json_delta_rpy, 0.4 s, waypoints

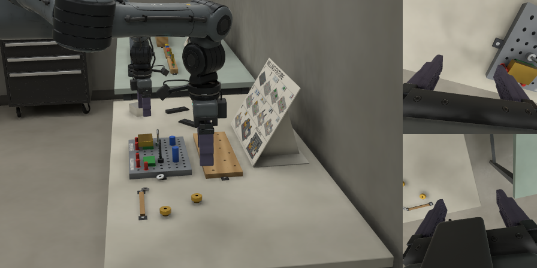R 401 -355 307, 0 0 -100, 0 -100 0, 94. L 217 548 110, 0 0 -100, 22 -98 0, 94. Base. Camera 349 -1533 793, 3 93 -35, 100 -4 -2

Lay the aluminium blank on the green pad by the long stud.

{"right": {"position": {"x": 0.2, "y": -0.1, "z": 0.2}}, "left": {"position": {"x": -24.4, "y": 160.1, "z": 34.7}, "rotation": {"roll": 0.2, "pitch": 0.1, "yaw": 9.3}}, "base": {"forward": 0.1, "left": 0.0, "turn_left": 0.0}}
